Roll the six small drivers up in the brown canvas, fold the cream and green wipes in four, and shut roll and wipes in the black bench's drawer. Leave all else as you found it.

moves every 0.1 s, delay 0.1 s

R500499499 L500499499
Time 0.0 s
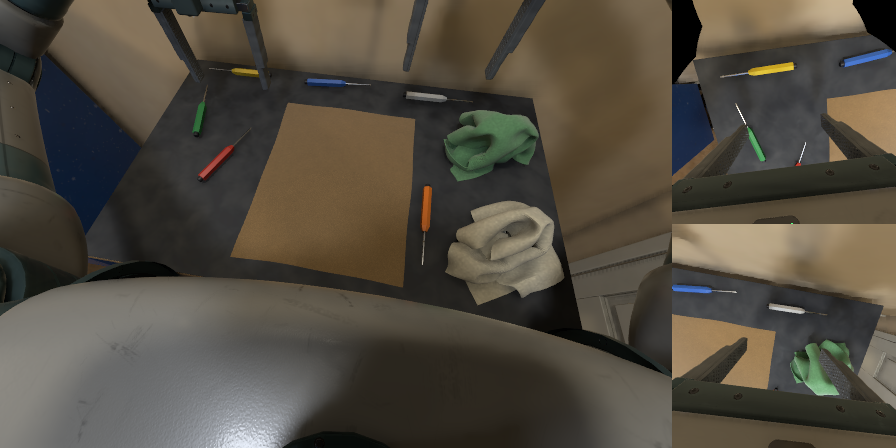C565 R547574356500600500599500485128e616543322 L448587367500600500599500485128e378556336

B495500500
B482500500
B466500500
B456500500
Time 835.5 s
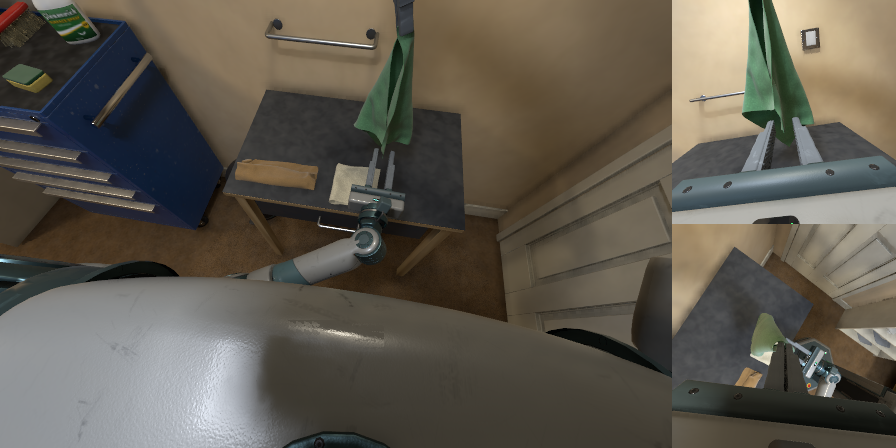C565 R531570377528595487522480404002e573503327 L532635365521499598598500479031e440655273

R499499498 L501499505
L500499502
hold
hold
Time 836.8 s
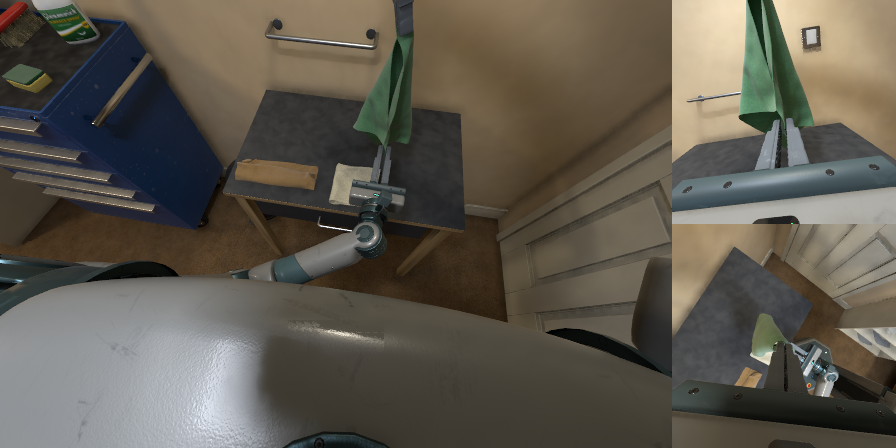C565 R530570377528595487522480404002e573503327 L532635367521500598598500479010e440655274

hold
L499499500
hold
hold
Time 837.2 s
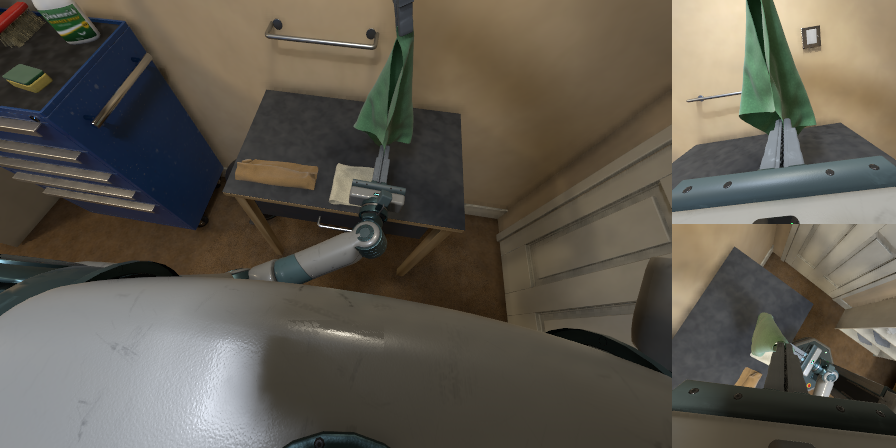C565 R530570377528595487522480404002e573503327 L532635367521500598598500479002e440655274

hold
hold
hold
hold
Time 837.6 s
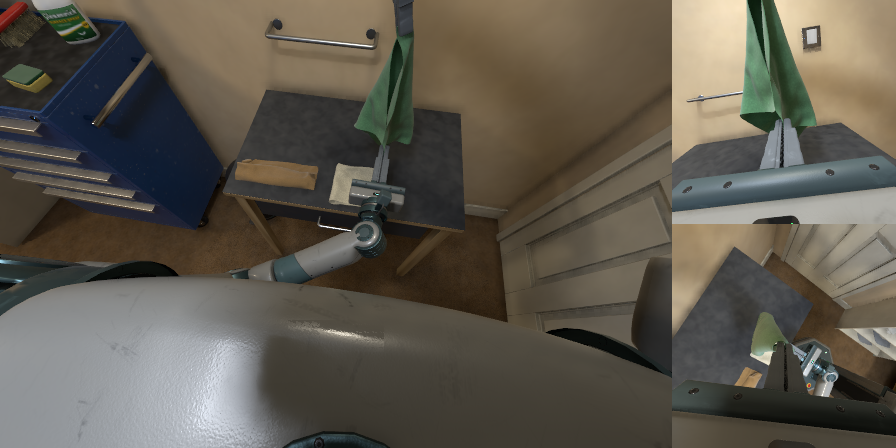C565 R530570377528595487522480404002e573503327 L532635367521500598598500479002e440655274

hold
R501499498
R502499498500501501500 L500499499500501500500
R503499498500501502500 L500499499500503500500
R505498497501501503500 L500498499500504500500
R507498496501502503500e512498496 L499498499500506500500
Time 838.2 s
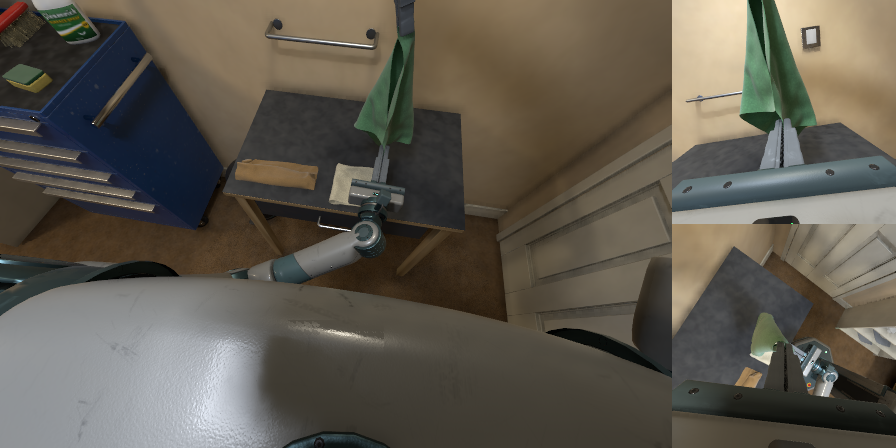C565 R531570377527595487521480404002e575503327 L532635367522500597597500478002e438655275

R509498495501502504500e516497495 L499498499500508500500
R510498494501503505500 L498498498500510500500
R512498494502503506500 L498497498500512500500
R514498494502503508500 L498497498500513500500
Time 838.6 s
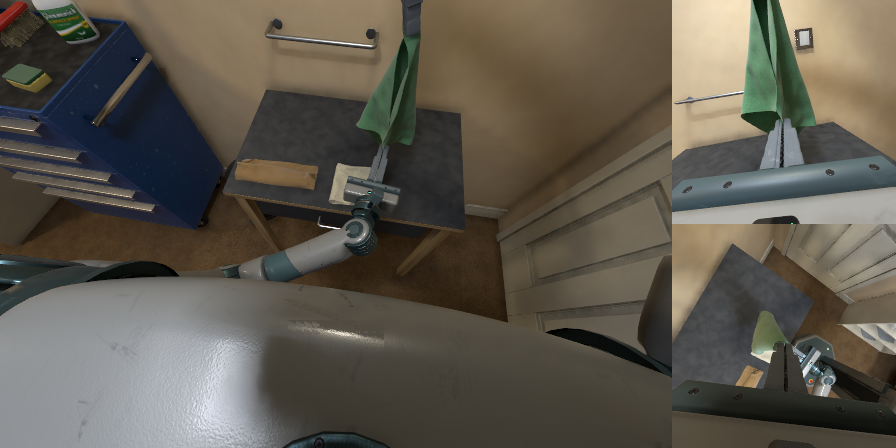C565 R534569376522597487520483403002e582502324 L532634367531500595595500469002e431653278

R517498493502504509500 L498497498500515500500
R518498493502504509500 L497497498500516500500
R519498492502505509500 L497496498500517500500
R518499492502505509500 L497495498500518500500
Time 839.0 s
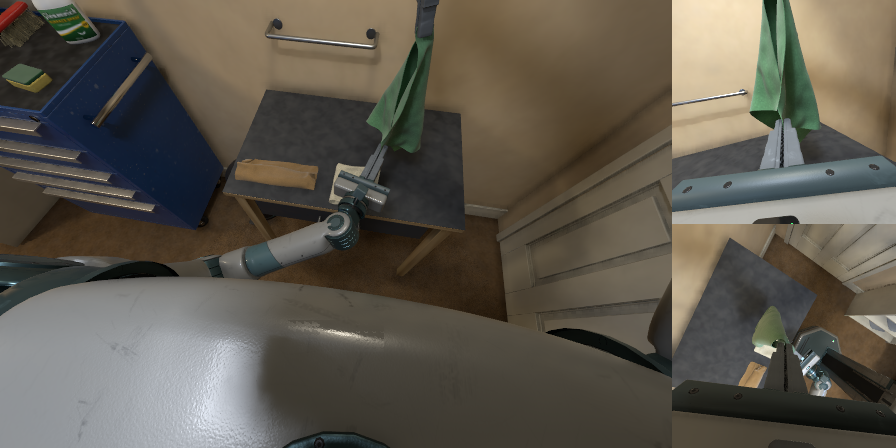C565 R539569374513599489518487402002e591502322 L531634367545500589589500455002e421650283

R518499492502505509500 L498495498500518500500
R518500492502504510500 L497495498500518500500
R519500493502504510500 L497495498500518500500
R519500492502504510500 L497495498500518500500
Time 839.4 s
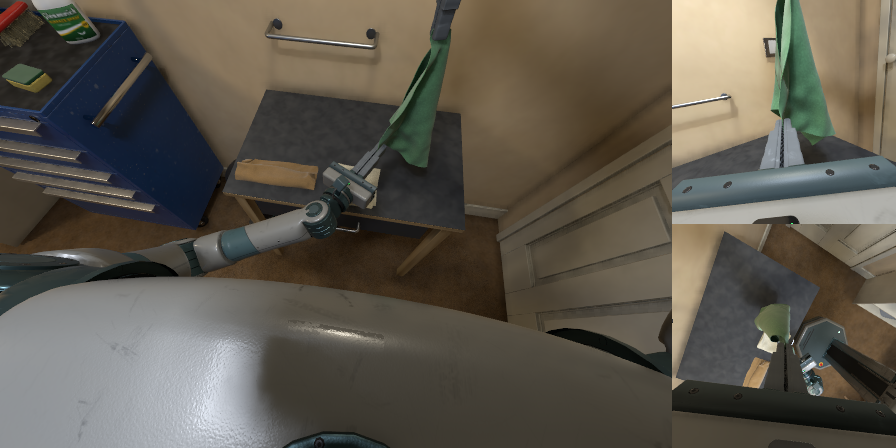C565 R546569371500600491513491401002e607505316 L530632367564500577577500436002e404641293

R519500493502505509500 L498494498500518500500
R518500492502505509500 L498494498500517500500
R518501493502504509500e530509483 L498493499500517500500
R518502492502504509500 L498493498500518500500
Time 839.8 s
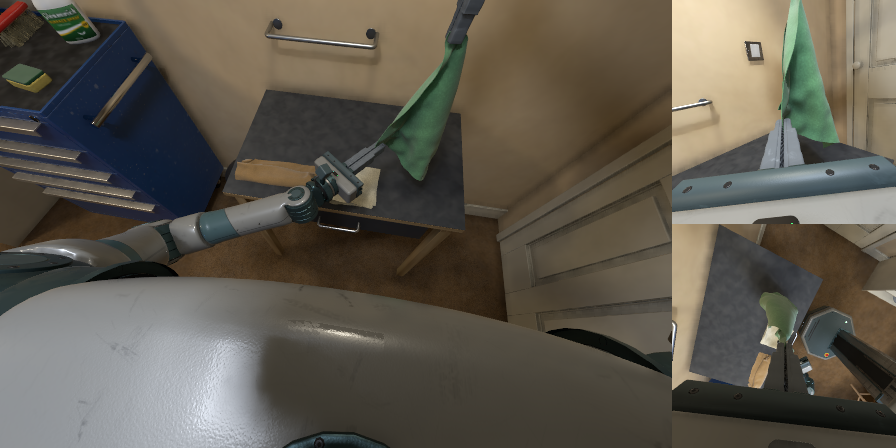C565 R551569370490599494509495401002e616507312 L529631366577500564564500423002e396635298

R518502493502504509500 L498492498500518500500
R518502492502505510500 L498492498500518500500
R518502493502505510500 L498492498500518500500
R518502493502504510500 L498493498500518502500
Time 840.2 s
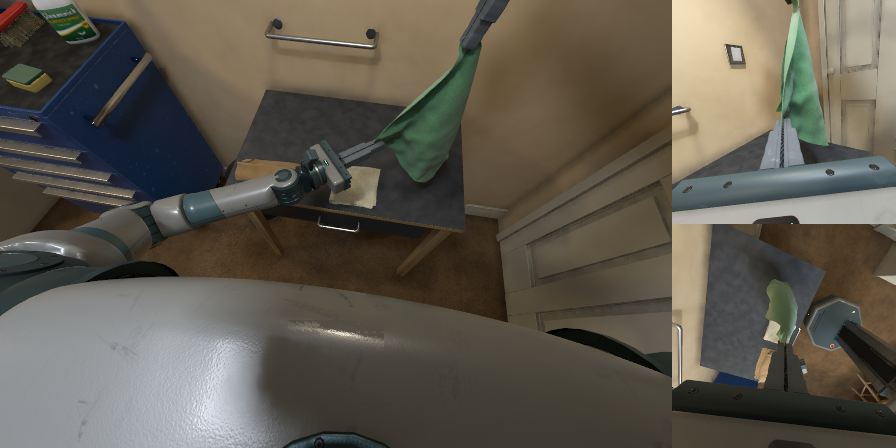C565 R558571367478597497504498400002e629512303 L529628366589500545545500411002e388624307

R517502493502504509500 L499492498500517503500
R517503493502504509500 L499491498499517506500
R516504492502505509500 L499491497498518509500e493450541
R516504492503505509500 L498491498498518511500
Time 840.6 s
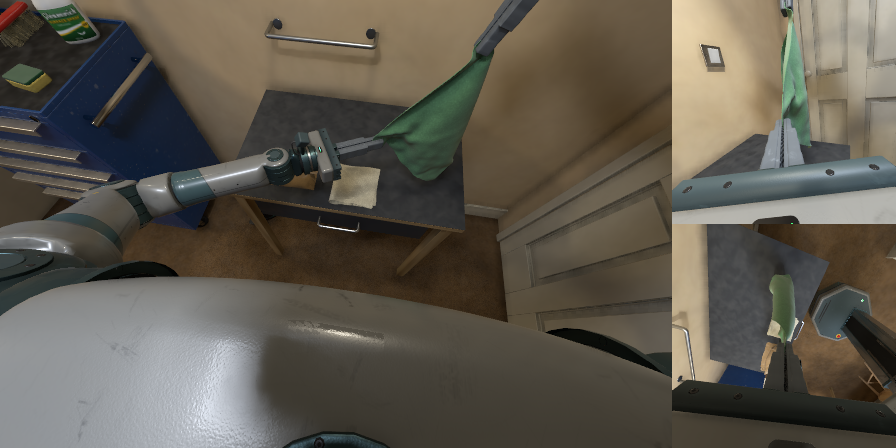C565 R563572366468595500500500400002e636516298 L529626365596503529529501404002e386616313

R516504492503504509500 L499492498498518513500
R517503493503504510500 L498492498498517513500
R517504493502504510500 L498491498499517513500
R516504493502505510500 L499490498499514513500
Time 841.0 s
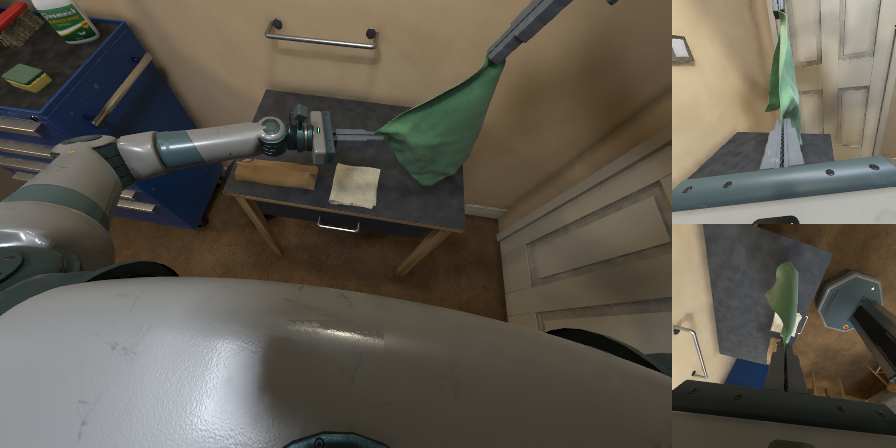C565 R570573363457590506494503400002e647523288 L528623365598517507507501400002e385594329

R515505493502505509500 L500489498500511514500
R515505493502505509500 L501489497501508515500
R515505493502504509500 L500489497501507515500
R515505493503504510500 L500489498502507515500
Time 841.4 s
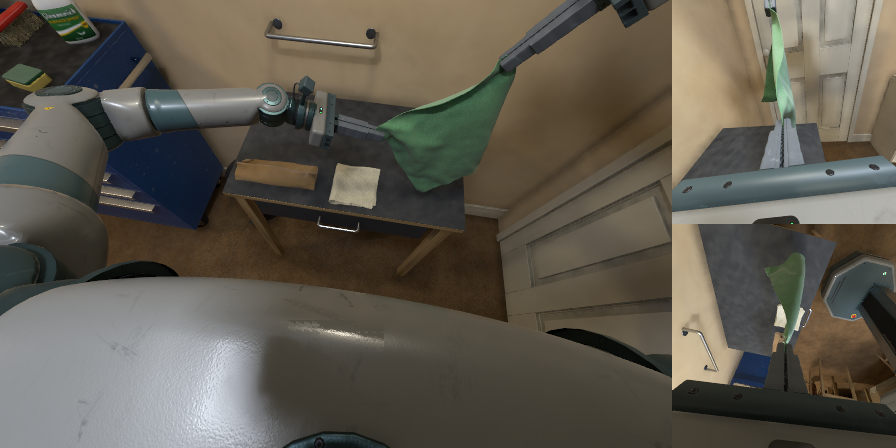C565 R575575361448585510488505401002e653529279 L529620364594533494494501400002e388576339

R514506493503504510500e514515477 L500489498501507515500e518446521
R514506493502504509500 L501489498502506515500e520444519
R513506493502505509500 L501488498502504515500
R513506494502505509500 L501488497502503515500
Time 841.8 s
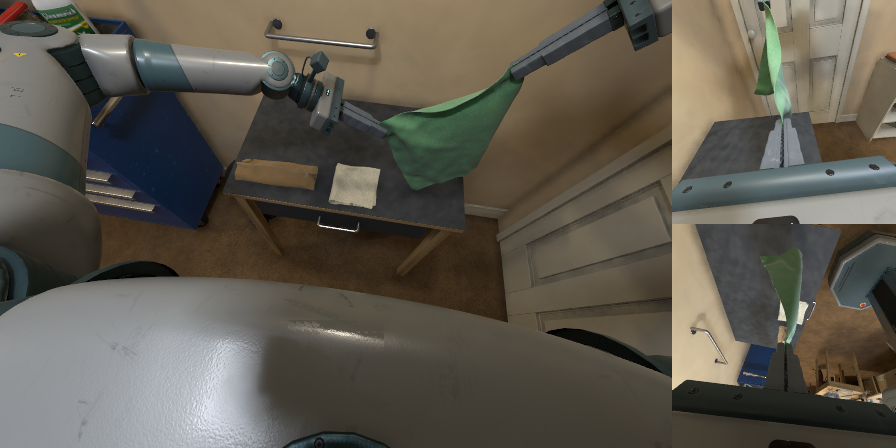C565 R580578359439578515483506402002e658534271 L529616364587548488486500401002e394557345

R513507493502505509500 L501488497502501515500
R513506494503504509500 L502487497502501515500
R512507493503504510500 L502487497502500515500
R512507494503504510500 L502487497502500515500
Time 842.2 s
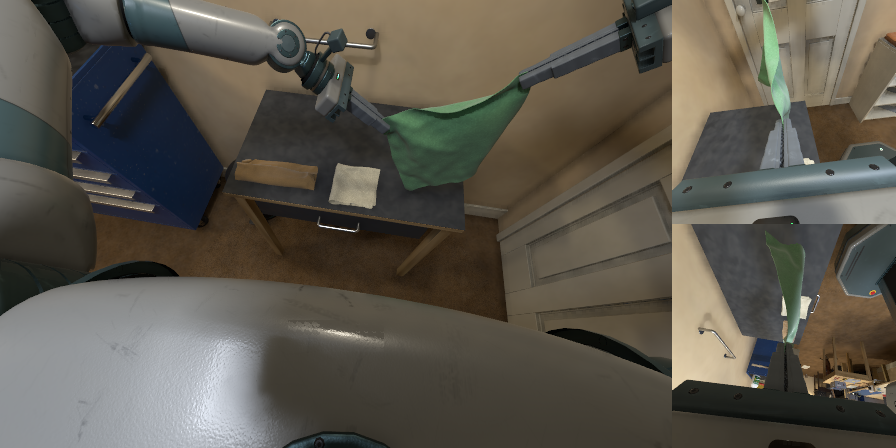C565 R585580358432571521477506403002e661540263 L530613363577563488485500401002e402538348

R512507493502505510500 L502488497503500515500e534448502
R511507494502505509500 L502487498503500514500e535452500
R510507494502505509500 L502487498503500514500e536454498
R510507494502504509500 L503487497502500515500e536457496
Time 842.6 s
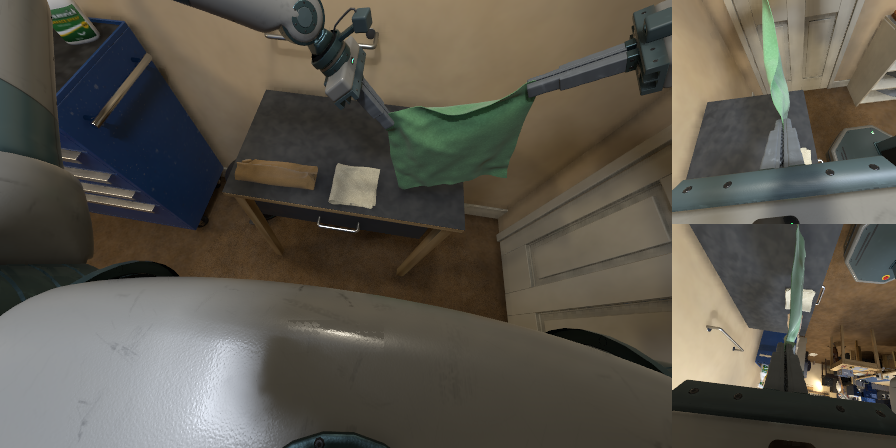C565 R589583356426562526471505404002e663545256 L531609363565575490485500401002e413521348

R510507494502504509500 L503487497502500515500e538461495
R511507494503504509500 L503487497502500515500
R510508494503505509500 L504486497503500514500
R510508494502505509500 L504486497503500514500
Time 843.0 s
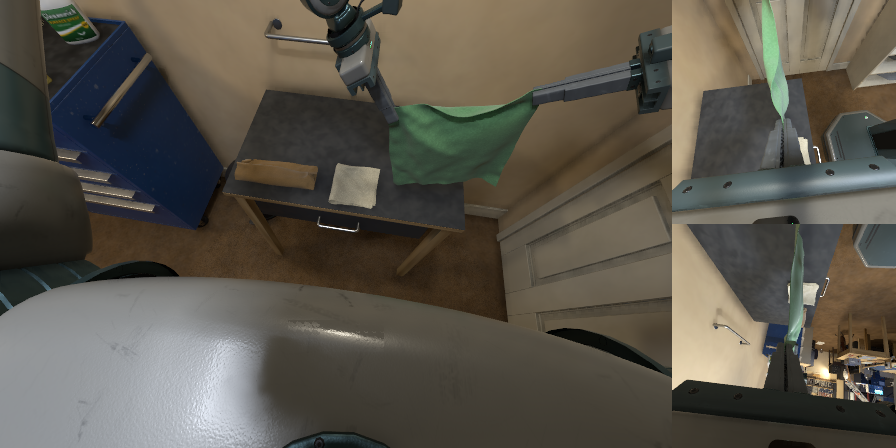C565 R592586355421554530467505406002e665548251 L532605362553584492485500401002e422510347

R509508494502505509500 L505487497503500514500
R508508494502504509500 L505487497502500514500
R507507495502504509500 L505487497502500514500
R507506495502504508500 L505488497502501513500e537482491
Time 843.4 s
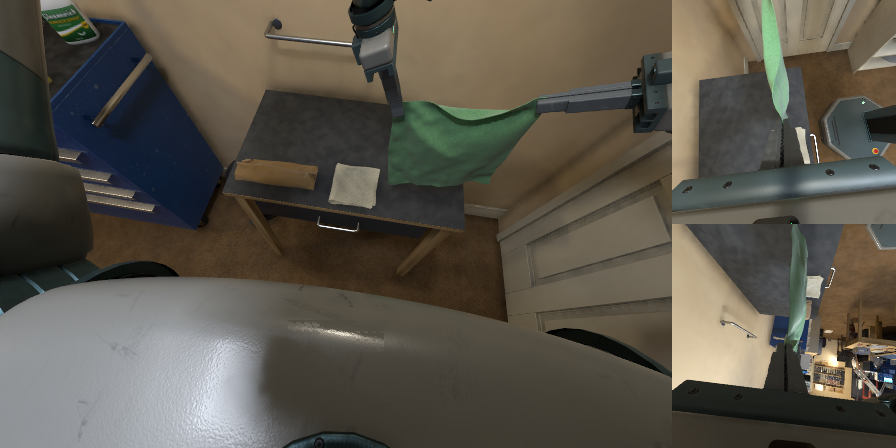C565 R596589353418544536461503408002e665551245 L534601362539592495485500401002e434500344

R506505496502504507500 L504489497502501512500
R505505495502503506500 L504490497502500510500
R505504496502503505500 L503491497502500508500
R503503497501502504500 L502493498501500507500
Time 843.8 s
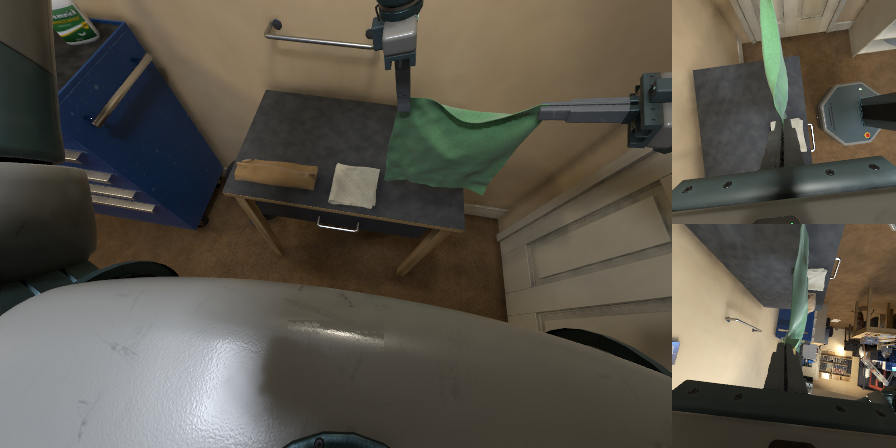C565 R598591352416536540457501410002e666553241 L536597361525597496485500401002e445495341

R502502498501502504500 L501494498501500505500
R501501498 L500496499500500504500
L500497499e506504502
R500500498 Le503505503
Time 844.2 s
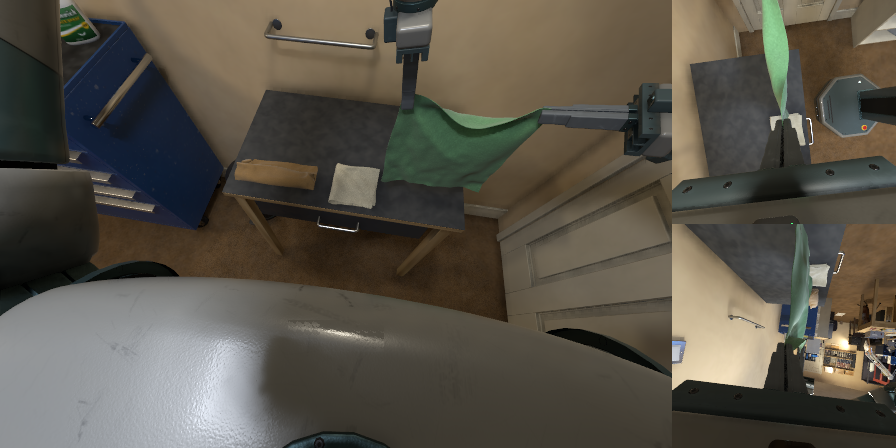C565 R600593351415531543455500411002e666554239 L537595361518598497485500401002e451493339

hold
hold
hold
hold
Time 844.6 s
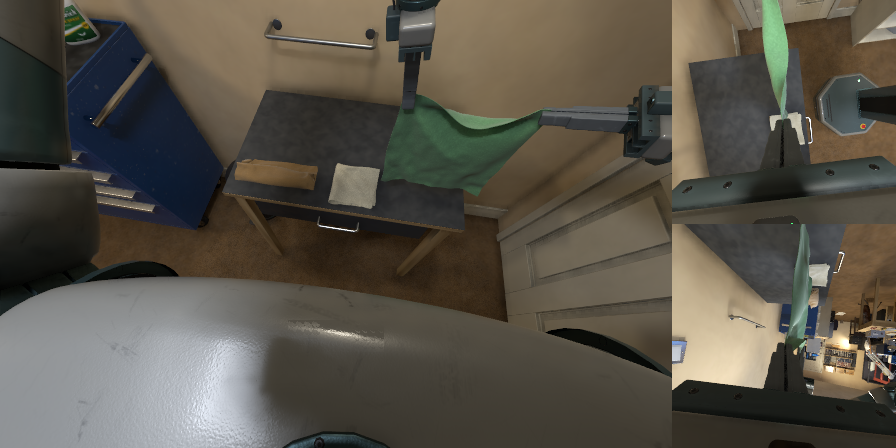C565 R600593351415531543455500411002e666554239 L537595361517598497485500401002e451493340

hold
R497498500 L498499499
L497499498
hold
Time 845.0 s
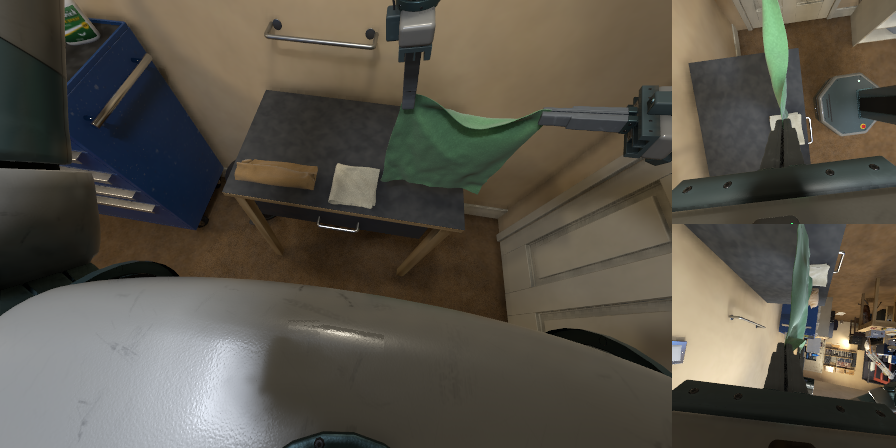C565 R600593351415531543455500411002e666554239 L537595361517598497485500401002e450493340

hold
R498499499
L499499499
hold
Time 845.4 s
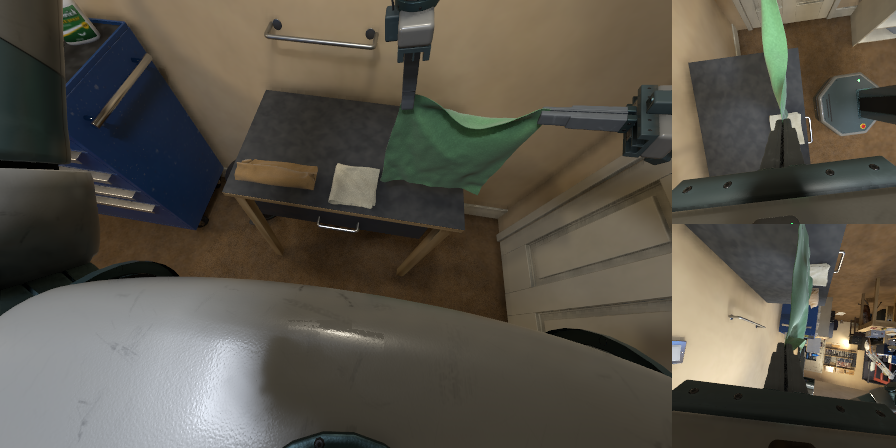C565 R600593351415531543455500411002e666554239 L536595361517598497485500401002e450493340

hold
hold
hold
hold
